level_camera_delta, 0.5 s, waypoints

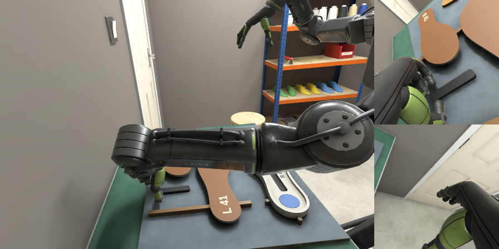R 265 101 923, 0 100 0, -96 0 28, 96, tips 15 -12 123, 21 106 124, 4 106 125, -13 107 122, -28 104 102. L -97 379 423, 0 100 0, 8 0 -100, 14, tips 17 -26 106, 17 -68 107, 6 -43 74, -9 -40 66, -21 -39 60. Base. Camera 394, -3 42 90, 100 8 0

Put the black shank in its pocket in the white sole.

R500500500500500500500 L500510500500500500501t500500500i500500500m500500500r500500499l500500500 B500500500
